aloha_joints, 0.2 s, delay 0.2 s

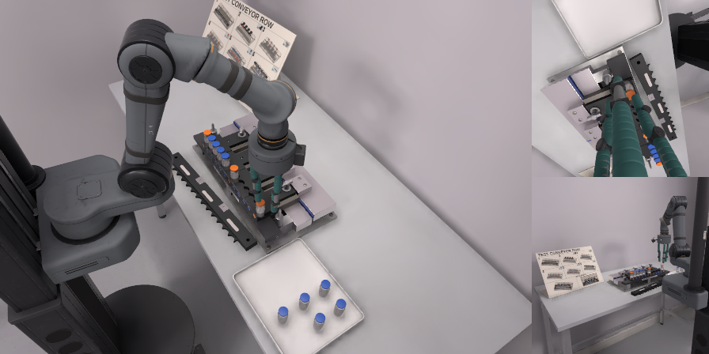R joints 5 16 6 119 -17 65 23, 472 -107 969, 0 1 -100, -88 -48 0, 40. Torso joints 708. Base. Camera 209 -660 1746, 27 60 -75, 92 -40 1
[0.082, 0.278, 0.097, 2.081, -0.303, 1.137, 0.403, 0.31, 0.708, 0.000, 0.000, 0.000]

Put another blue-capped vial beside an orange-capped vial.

[0.252, 0.310, 0.304, 1.868, -0.305, 1.136, 0.307, 0.31, 0.708, 0.000, 0.000, 0.000]
